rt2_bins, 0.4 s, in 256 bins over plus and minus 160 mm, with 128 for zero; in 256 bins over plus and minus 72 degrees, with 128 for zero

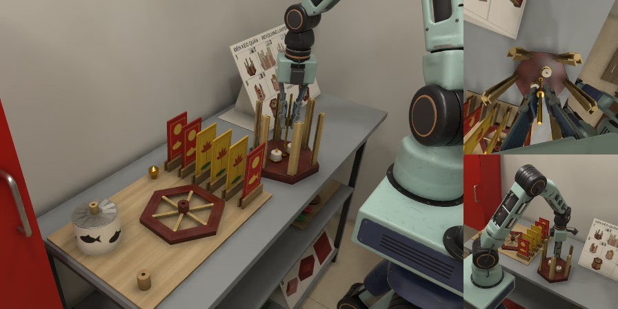R 425 -149 965, 1 0 -100, -80 -60 -1, 15. Base. Camera -48 745 1501, 50 -67 -55, -79 -61 4

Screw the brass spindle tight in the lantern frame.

0 127 127 128 128 128 44 237 128 128 128
